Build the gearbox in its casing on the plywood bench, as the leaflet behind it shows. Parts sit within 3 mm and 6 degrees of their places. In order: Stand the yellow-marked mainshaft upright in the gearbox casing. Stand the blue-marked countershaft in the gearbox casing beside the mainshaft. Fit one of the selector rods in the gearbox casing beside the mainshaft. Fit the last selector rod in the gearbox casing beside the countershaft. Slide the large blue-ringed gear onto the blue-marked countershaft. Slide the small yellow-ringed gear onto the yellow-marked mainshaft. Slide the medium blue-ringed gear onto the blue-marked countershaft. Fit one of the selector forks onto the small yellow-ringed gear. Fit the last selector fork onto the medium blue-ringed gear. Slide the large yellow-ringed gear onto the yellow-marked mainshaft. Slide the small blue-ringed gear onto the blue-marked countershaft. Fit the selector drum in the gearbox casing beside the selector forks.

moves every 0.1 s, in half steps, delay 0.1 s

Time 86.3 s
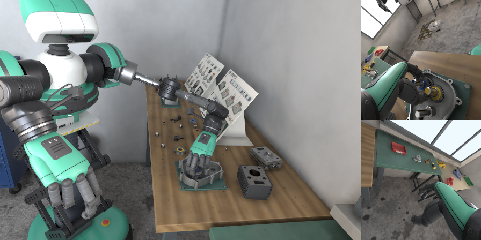C525 R459581335500600500586500449058t515510625i524583625m506584626r490540566l478539559e371583358 L527624427501600499547500588040t515481624i524427625m506426625r489458556l478458551e496583516

Lt500490498i499505499m500505499
Lt499500500i500501500m500501500
Lt500501500i500499500m500499500
Lt500501500i500498500m500498500
Lt500501500i500497500m500497500
Lt500502500i500497500m500497500
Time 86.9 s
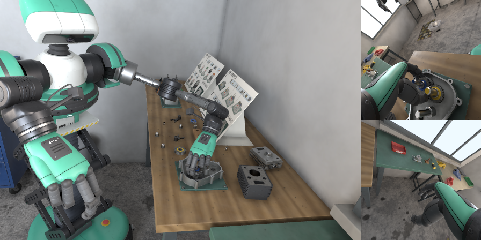C525 R459581335500600500586500449058t515510625i524583625m506584626r490540566l478539559e371583358 L527625427501600499547500588044t515484624i524425625m506424625r489458556l478458551e496583516

Lt500502500
Li500498500r500500501l500500501
L500488502e502488502
L500470502e504482501
L500448502500498500500t501493500i499506500m500506500r501502509l501503508e505478503
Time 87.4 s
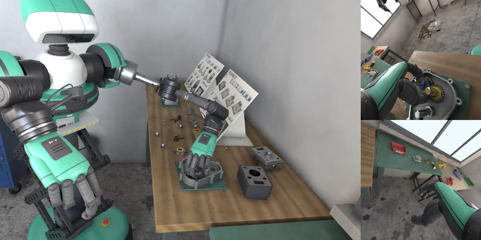C525 R459581335500600500586500449058t515510625i524583625m506584626r490540566l478539559e371583358 L527623427501600499547500588049t514486624i524422625m506422626r490458557l478458551e496581517

L499436504500494500500t501488500i499511500m500511500e509474506
L505434526500486500500t501495500i499502500m500502500e508474530
L514446562500478500500i500501500m500501500e500484567
L519464594500470500500t500497500i500504500m500504500e492490594
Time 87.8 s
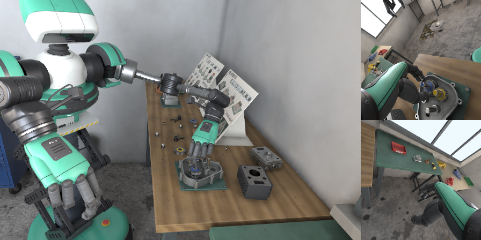C525 R459581335500600501586500449058t515510625i524583625m506584626r490540566l478539559e371583358 L528609433501600499538500592036t515478624i523427626m506427626r491460566l479461559e497577524

L520482608500468502500e481494608
L522496611500466502500e473490609
L522502611502466502500t500493499i500504499m500504499e466484605
L522502611502466500500t499499500i501500500m500500499
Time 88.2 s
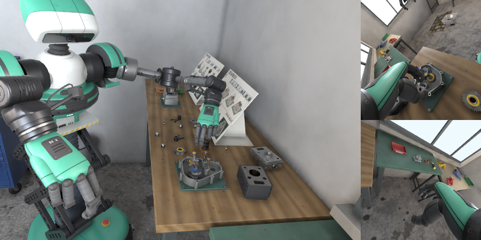C525 R459581335500600500586500449058t515510625i524583625m506584626r490540566l478539559e371583358 L532607453501600499518501598026t516474624i523433626m506433626r491460566l479461559e492575547

L522504611502468500500i500499500m500499500
L522504611500468500500
L522502611500466500500t500501500
L521506613500466502500
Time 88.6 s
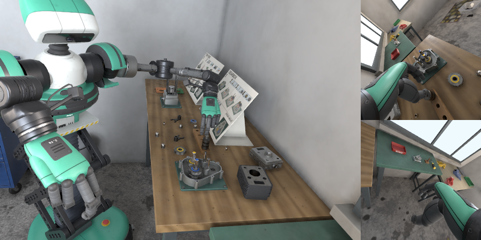C525 R459581335500600500586500449058t515510625i524583625m506584626r490540566l478539559e371583358 L536608477501600500493500600026t515473624i523433625m506433625r491460566l479461559e481568566

L522510611500466502500
L522512611502468500500
L520514610502468500500
L520514610500466500500
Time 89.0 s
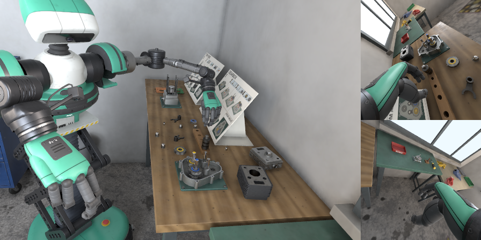C525 R459581335500600500586500449058t515510625i524583625m506584626r490540566l478539559e371583358 L541610501501600500469500595026t515474624i523433625m506433625r491460566l479461559e469558577

L522514611500466500500e453470529
L516516610502466500500e452470525
L506516608500466500500e453468521
L479518600502468502500
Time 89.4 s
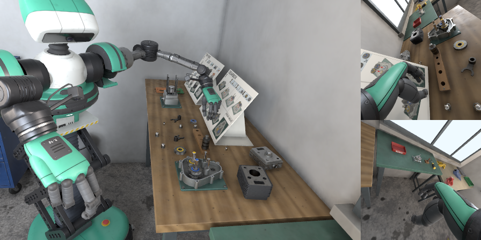C525 R459581335500600500586500449058t515510625i524583625m506584626r490540566l478539559e371583358 L544614524501600500446500584026t515474624i523433625m506433625r491460566l479461559e459551583

L444514582500468500500
L416518570502466500500
L405518562500466500500
L406520558500468500500
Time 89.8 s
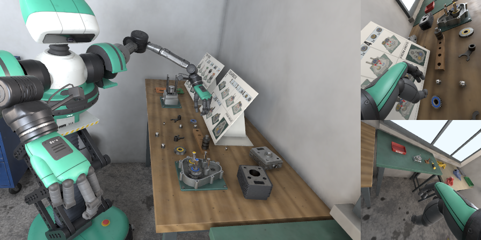C525 R459581335500600500586500449058t515510625i524583625m506584626r490540566l478539559e371583358 L532617541500600500427500569026t515474624i523433625m506433625r491460566l479461559e440539586

L413522555500468502500
L427522548502474502500
L448522534502480502500
L469518520500488502500
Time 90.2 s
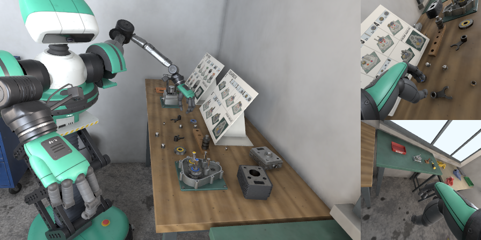C525 R459581335500600500586500449058t515510625i524583625m506584626r490540566l478539559e371583358 L515622552500600500414500552026t515474624i523433625m506433625r491460566l479461559e425531585

L486510507
L498502502
hold
hold
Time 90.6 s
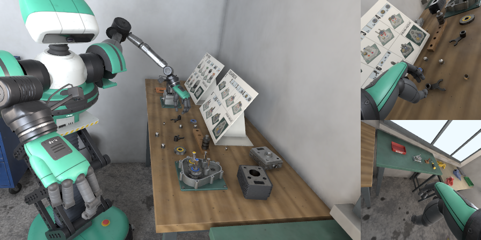C525 R459581335500600500586500449058t515510625i524583625m506584626r490540566l478539559e371583358 L512624553500600500413500548026t515474624i523433625m506433625r491460566l479461559e424531584

L498514500
L495530497502500498500
L496538497
L498536500500500500500
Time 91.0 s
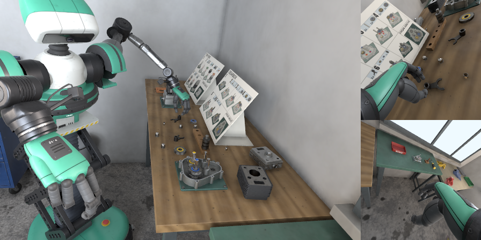C525 R459581335500600500586500449058t515510625i524583625m506584626r490540566l478539559e371583358 L511628553500600501413500549026t515474624i523433625m506433625r491460566l479461559e427531584

L500522502
hold
hold
hold
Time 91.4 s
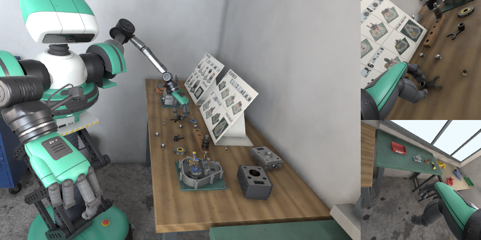C525 R459581335500600500586500449058t515510625i524583625m506584626r490540566l478539559e371583358 L511632553500600500413500549026t515474624i523433625m506433625r491460566l479461559e428532585

hold
L498500498t500498500i500502500m500502500
Lt500496499m500502499
Lt500498500m500502500
L500498500t500496500i500505500m500505500
hold
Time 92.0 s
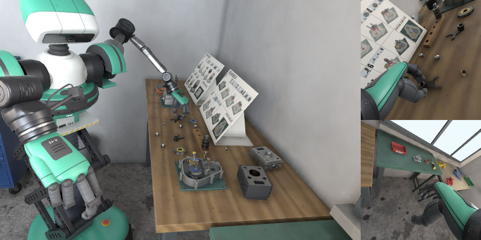C525 R459581335500600500586500449058t515510625i524583625m506584626r490540566l478539559e371583358 L511632553500600500413500549021t515471624i523435625m506435625r491460566l479461559e428532585

Lt500497500i500505500m500505500
Lt500501500i500505500m500505500
Li500501500m500501500
Lt501494499i500502499m500501499
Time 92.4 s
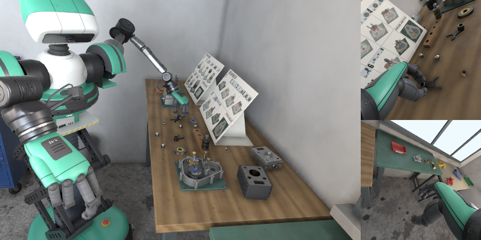C525 R459581335500600500586500449058t515510625i524583625m506584626r490540566l478539559e371583358 L511631553500600500413500549016t515471624i524441626m506440626r491460566l479461559e428532585

Lt501488497i499502499m500502498r500500497l501499498
Lt501485496i499505498m500505497
L500496500t501488497l501500497
L500480498t501488497i499507498m500506498r499500497l500500498
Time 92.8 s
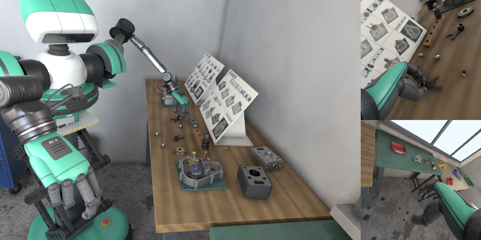C525 R459581335500600500586500449058t515510625i524583625m506584626r490540566l478539559e371583358 L511632553500600500413500549013t515467624i524440625m506440625r491460563l479460557e428532585

L505460495500502500500l500500498
L522450472500508500500r500500497l500500498
L544450448500512500500r500499497l500499498e537486491
L560460429500512500500e566486489
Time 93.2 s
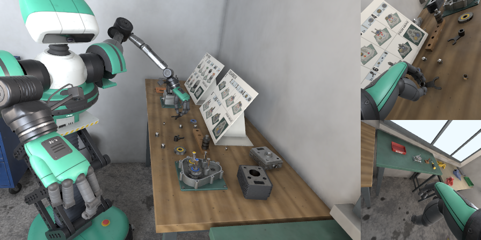C525 R459581335500600500586500449058t515510625i524583625m506584626r490540566l478539559e371583358 L514623549500600500414500552013t515468624i524440626m507440625r490460560l479460555e429530584

L570468421500514500500r500499497l500499498e578498490
L571472415500514500500
L571474417500514500500
L571472417498514500500r500499499l500499498
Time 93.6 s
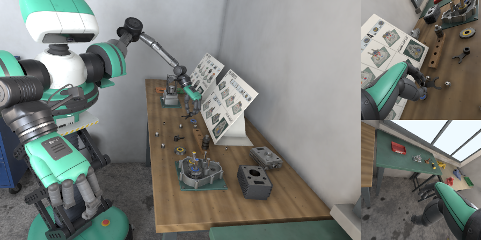C525 R459581335500600500586500449058t515510625i524583625m506584626r490540566l478539559e371583358 L529617532500600501420499560013t515468624i524440626m507440625r490459557l478459552e447531581

L571472417498514500500
L571474417498514498500
L571474417498514498500
L564476417500514500500
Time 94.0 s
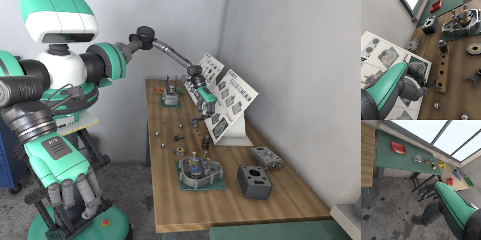C525 R459581335500600500586500449058t515510625i524583625m506584626r490540566l478539559e371583358 L544611515500600501427499568013t515468624i524440626m507440625r490458556l478458551e464544578

L556476418500512500500
L533480413498512498500
L504484401498512498500
L480486392500514498500
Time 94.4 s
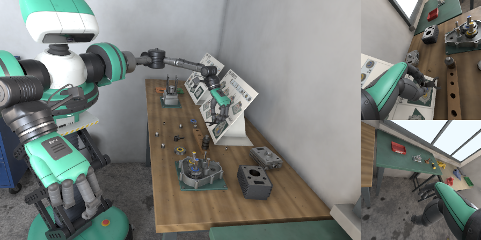C525 R459581335500600500586500449058t515510625i524583625m506584626r490540566l478539559e371583358 L553607497499600500434499575013t515468624i524440626m507440625r490458556l478458551e478571569

L468488387500516498500
L464492388500516498500
L464496390498514500500
L463496392498514500500
